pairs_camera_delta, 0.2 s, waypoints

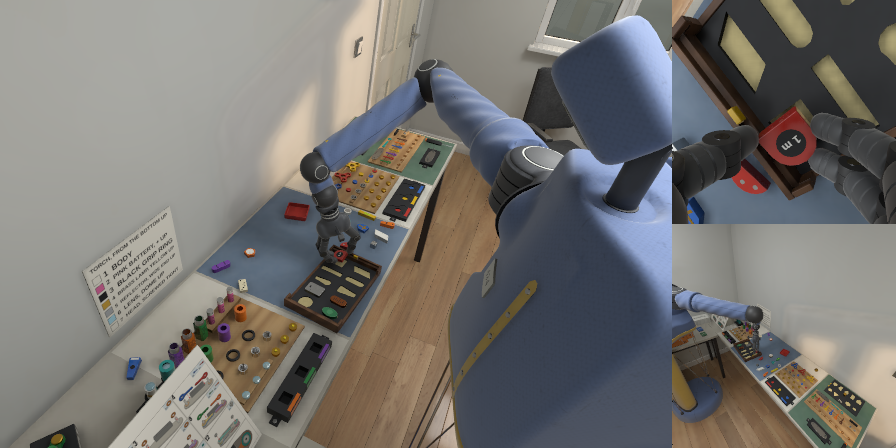R 16 96 1498, 19 70 69, -93 35 -9, 40, tips 0 -32 177, 15 30 178, -15 32 178. Base. Camera 1901, 7 -77 -63

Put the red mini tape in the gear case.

position x=+0 y=+6 z=+5 rotation rx=+0.0 ry=-0.4 rz=-0.4 grip=-15 thumb thumb_x=+0 thumb_y=+4 thumb_z=-1 index index_x=+0 index_y=-3 index_z=-1 middle middle_x=+0 middle_y=-3 middle_z=-1
